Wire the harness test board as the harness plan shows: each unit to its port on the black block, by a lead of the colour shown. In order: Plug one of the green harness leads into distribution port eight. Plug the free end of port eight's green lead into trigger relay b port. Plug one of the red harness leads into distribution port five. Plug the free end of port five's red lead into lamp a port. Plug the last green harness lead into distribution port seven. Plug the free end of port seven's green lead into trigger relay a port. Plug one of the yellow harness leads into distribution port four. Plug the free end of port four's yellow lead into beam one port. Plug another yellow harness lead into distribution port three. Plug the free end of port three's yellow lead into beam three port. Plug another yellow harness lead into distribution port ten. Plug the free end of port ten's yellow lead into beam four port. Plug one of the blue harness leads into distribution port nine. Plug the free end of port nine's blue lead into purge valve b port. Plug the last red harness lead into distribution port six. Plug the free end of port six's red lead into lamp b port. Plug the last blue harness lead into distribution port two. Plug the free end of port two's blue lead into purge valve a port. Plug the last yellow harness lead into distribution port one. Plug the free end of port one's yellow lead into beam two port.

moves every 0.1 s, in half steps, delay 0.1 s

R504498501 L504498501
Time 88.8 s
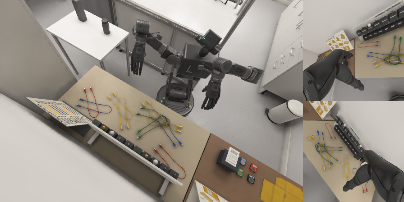C564 R496683400500600500485500401096t515488623i521606624m504606625r487607622l472604602e492684483 L593689350500600500515500599096t515512623i521394624m504394625r487393622l472396602e670670386

B504498495
B513494483
B526488465
L494502494 B538482449
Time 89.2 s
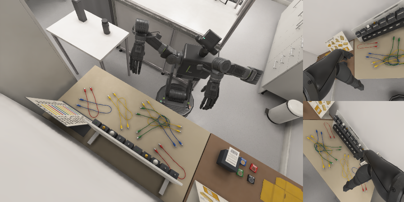C564 R492682403500600500480500402096t515488623i521606624m504606625r487607622l472604602e490684485 L586688348500600500520500598096t515512623i521394624m504394625r487393622l472396602e663670379

B548477437
R494502494 B553474430
B554473427
B552474430
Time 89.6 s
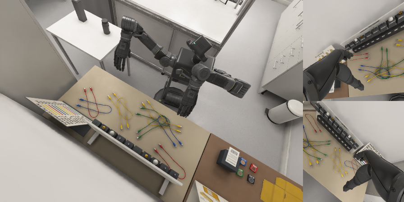C564 R466683408500600500462500408096t515488623i521606624m504606625r487607622l472604602e481684490 L548689336500600500538499592096t515512623i521394624m504394625r487393622l472396602e631670354

B546477438
B536482452
B523489469
B510495486
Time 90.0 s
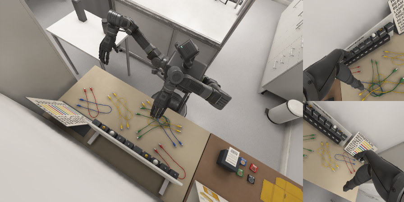C564 R447683417501600500449500414096t515488623i521606624m504606625r487607622l472604602e475684496 L518689334501600500551499586096t515512623i521394624m504394625r487393622l472396602e605670340

hold
hold
hold
hold
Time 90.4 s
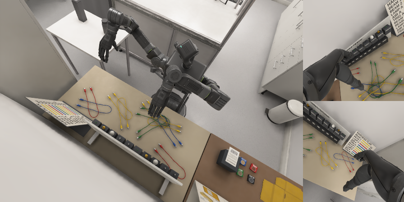C564 R449682419500600500449500414096t515488623i521606624m504606625r487607622l472604602e475684497 L520688335500600500551500586096t515512623i521394624m504394625r487393622l472396602e604670340

hold
hold
hold
hold
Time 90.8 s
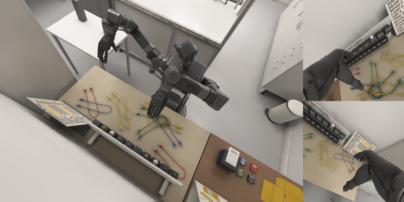C564 R447683418500600500449500414096t515488623i521606624m504606625r487607622l472604602e475684496 L518689335500600500551500586096t515512623i521394624m504394625r487393622l472396602e603670340

R504498501m500499500 L504498501
Ri498500500m500485500r500492501l500499501
Ri496500500m500453485r500462496l502480507
Ri495500500m501445465r502437471l505448498
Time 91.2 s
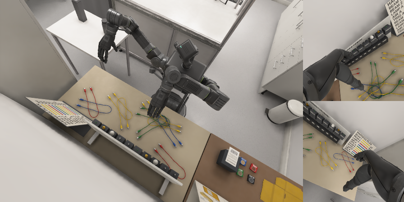C564 R447683418500600500449500414092t515488623i519606624m504585624r487593623l472599605e475684496 L518689335500600500551500586096t515512623i521394624m504394625r487393622l472396602e603670340

Rm502459453r502447450l507438471
Ri498500500m502483465r502474452l505459452
Rm501495483r501496473l502486462
Rl500500483
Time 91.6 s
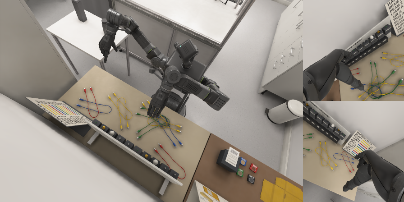C564 R448683418500600500449500414072t515488623i516605624m506544576r490540569l478538565e475684496 L518689335500600500551500586096t515512623i521394624m504394625r487393622l472396602e603670340

hold
Rm500500499r500500499l500501498 L516496495501496503500
Rr500500499l501501499 L541494485502488505500
Rl501501499 L573492472503478510500
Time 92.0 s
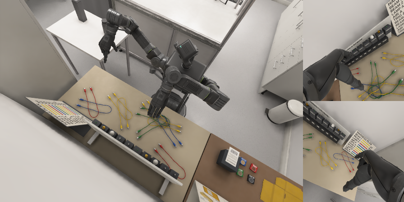C564 R447683418500600500449500414072t515488623i515606624m506544574r490540567l478539560e475684496 L521689334499600501549500587096t515512623i521394624m504394625r487393622l472396602e606670339

L597490464504470514500
L612488458503464516500
L616488457505462516500
L616488457505462516500
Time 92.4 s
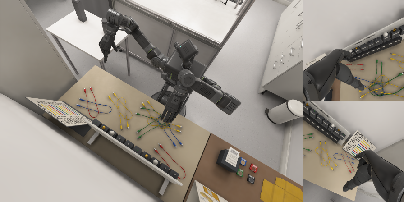C564 R448683418500600500449500414072t515488623i515606624m506544574r490540566l479539560e475684496 L540687326489599501529502596096t515512623i521394624m504394625r487393622l472396602e623672334

L617488456505464516500
L617488456504466514500
L617490454504468514500e597522500
L614492457502472511500e592524504
